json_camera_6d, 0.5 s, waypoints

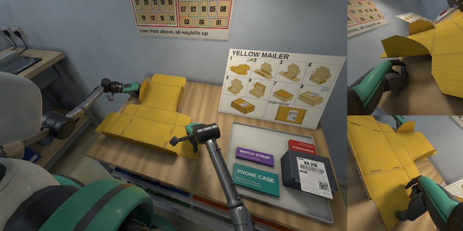R 80 117 696, 9 68 73, -24 -70 68, 47, tips 14 4 124, 15 89 124, 6 43 74, -10 40 66, -22 39 59. L -184 -109 975, 52 50 69, -83 50 27, 0, tips 33 -78 95, 29 -110 121, 5 -40 64, -10 -38 59, -22 -37 55. Base. Camera 1392, -9 -67 -73
{"right": {"position": [0.080, 0.117, 0.696], "rotation": [-0.968, 0.234, -0.095, -0.235, -0.699, 0.675], "gripper": 0.047, "thumb": [0.014, 0.004, 0.124], "index": [0.015, 0.089, 0.124], "middle": [0.006, 0.043, 0.074], "ring": [-0.010, 0.040, 0.066], "little": [-0.022, 0.039, 0.059]}, "left": {"position": [-0.184, -0.109, 0.975], "rotation": [0.213, 0.713, -0.668, -0.827, 0.496, 0.265], "gripper": 0.000, "thumb": [0.033, -0.078, 0.095], "index": [0.029, -0.110, 0.121], "middle": [0.005, -0.040, 0.064], "ring": [-0.010, -0.038, 0.059], "little": [-0.022, -0.037, 0.055]}, "base": [0.000, 0.000, 0.000]}

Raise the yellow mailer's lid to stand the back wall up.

{"right": {"position": [0.081, 0.124, 0.703], "rotation": [-0.965, 0.241, -0.100, -0.243, -0.694, 0.678], "gripper": 0.049, "thumb": [0.012, 0.003, 0.124], "index": [0.016, 0.092, 0.124], "middle": [0.006, 0.043, 0.074], "ring": [-0.010, 0.040, 0.066], "little": [-0.021, 0.039, 0.059]}, "left": {"position": [-0.171, -0.147, 0.916], "rotation": [0.136, 0.726, -0.674, -0.699, 0.553, 0.453], "gripper": 0.000, "thumb": [0.033, -0.078, 0.095], "index": [0.029, -0.110, 0.121], "middle": [0.005, -0.040, 0.065], "ring": [-0.010, -0.037, 0.059], "little": [-0.021, -0.037, 0.055]}, "base": [0.000, 0.000, -0.001]}
